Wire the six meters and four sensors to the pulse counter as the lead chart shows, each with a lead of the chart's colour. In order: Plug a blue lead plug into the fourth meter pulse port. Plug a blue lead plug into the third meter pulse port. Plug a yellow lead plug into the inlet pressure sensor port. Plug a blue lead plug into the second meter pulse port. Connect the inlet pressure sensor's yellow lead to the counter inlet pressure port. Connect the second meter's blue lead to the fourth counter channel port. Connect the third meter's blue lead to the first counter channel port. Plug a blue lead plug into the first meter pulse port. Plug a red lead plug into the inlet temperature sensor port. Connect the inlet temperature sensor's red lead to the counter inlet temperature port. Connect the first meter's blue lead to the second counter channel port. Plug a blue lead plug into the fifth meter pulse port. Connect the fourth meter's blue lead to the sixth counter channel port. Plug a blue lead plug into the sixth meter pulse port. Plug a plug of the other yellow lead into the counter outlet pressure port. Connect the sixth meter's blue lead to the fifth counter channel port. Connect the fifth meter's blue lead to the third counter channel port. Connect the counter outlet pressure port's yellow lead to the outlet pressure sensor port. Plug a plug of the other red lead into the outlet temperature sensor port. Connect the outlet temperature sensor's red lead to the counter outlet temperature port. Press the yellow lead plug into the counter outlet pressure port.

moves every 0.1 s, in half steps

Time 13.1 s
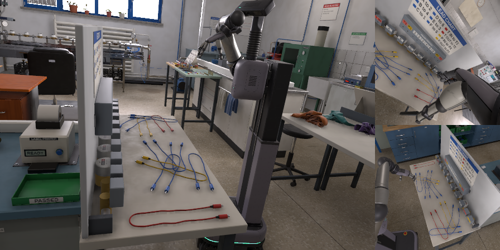C519 R528521559500600500400500495081t513490603i518589604m503590605r489590602e549487636

hold
Rm500499500
Ri498500500m500484499r500491501
Ri496500500m500463488r500464495
Ri496500500m501452468r502446473
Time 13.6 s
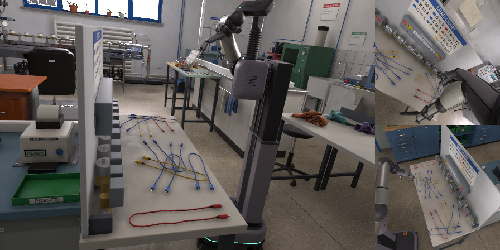C519 R528521559500600500400500495074t513490603i515589604m503564600r489568602e549487636

Ri497500500m502463463r502455456
Rm502482471r502478459
Rm501495487r501496477
Rm500498494
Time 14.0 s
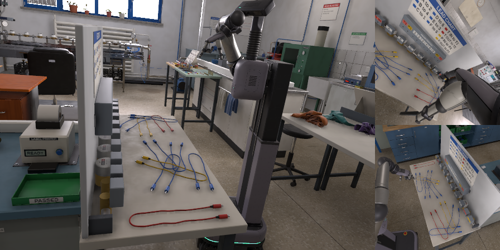C519 R528521559500600500400500495061t513490603i513589604m505536566r491534557e549487636

Rm500500496r500500497
B500502501
B501509502
B503518504
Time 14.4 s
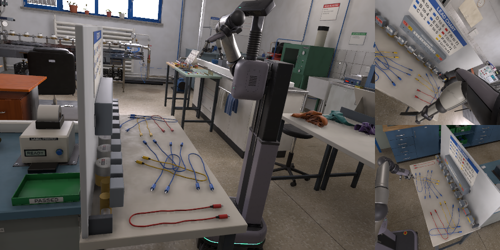C519 R529521557500600499400500495061t513489603i513589604m505537563r491534555e548487634

B504527507
B505534510
B506542511
B507549513
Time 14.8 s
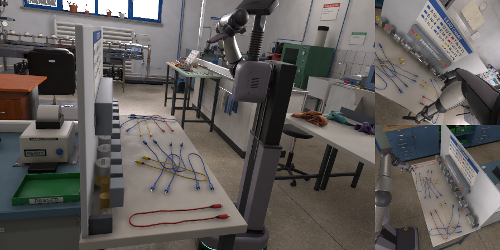C519 R529521538500600500400500492061t513489603i513589604m505537563r491534555e547487618

B507555515
B507559516
B508563517
B509566517
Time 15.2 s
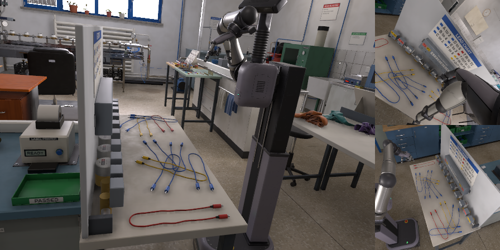C519 R532521507500600500401500486061t513489603i513589604m505537563r491534555e545487589

B509568518
R500500498 B509568518
B509567518
B508565518
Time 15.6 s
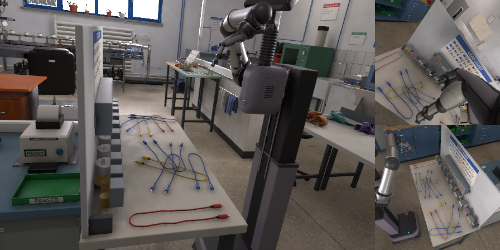C519 R536521472500600500402500481061t513489603i513589604m505537563r491534555e545487556

B508562517
B508558515
B507553514
B506547513
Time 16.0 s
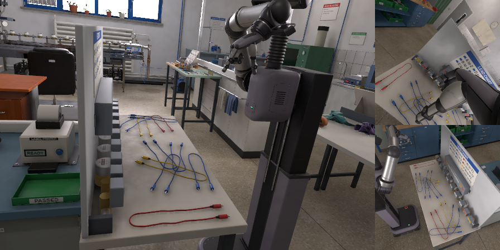C519 R541521447500600500403500477061t513489603i513589604m505537563r491534555e547487527

B506540511
B505533509
B503525506
B502516504
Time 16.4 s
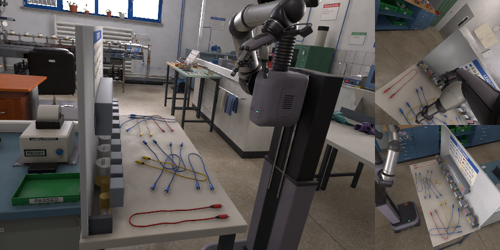C519 R545521430500600500403500474061t513489603i513589604m505537563r491534555e548487510

B501507502
hold
hold
hold
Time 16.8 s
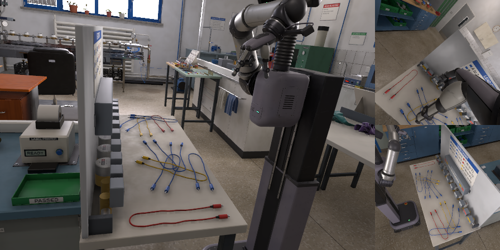C519 R545521429500600500403500474061t513489603i513589604m505537563r491534555e549487508

hold
hold
hold
hold
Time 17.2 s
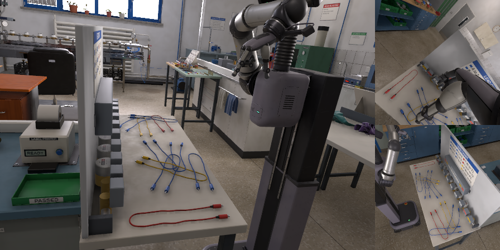C519 R545521429500600500403500474061t513489603i513589604m505537563r491534555e549487508

hold
Re508494503
Re519486507
Rt500502501i500498501e527482508
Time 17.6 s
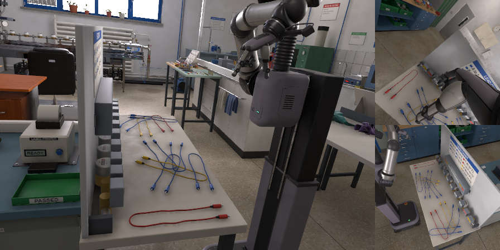C519 R545521429500600500403500474061t513489603i513589604m505537563r491534555e550486509

R500500502498506500500t500508501i499491500
R498500504498514500500t500511497i500489497
R491504511496524498500t500512494i500488492
R483508519494534498500i500489487
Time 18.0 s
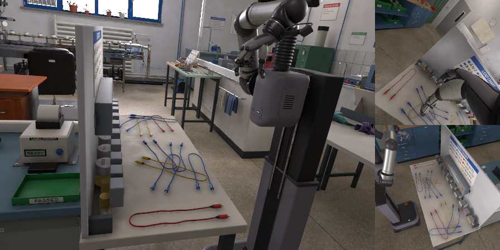C519 R544522430501600498401500484039t513504603i513575600m505537563r491534555e553484509

R474514534492542499500i500490490
R465520547492544501500i500490494
R456526557492544501500t498495491i501490498e488488535
R448530566492544501500t499500487i501495499e485486541
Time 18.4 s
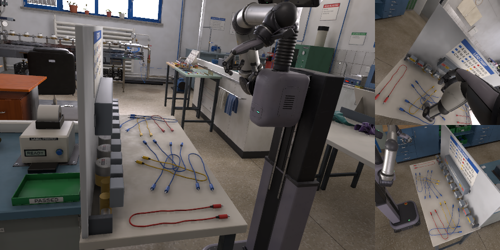C519 R538526438499600493401500511032t513505598i514562592m505537563r491534555e551483513

R445532570492544503500t500509491i501495500
R443532570492544503500t501511494i501496500
R443532570492544503500t501510497i500496500
R443532570494544502500
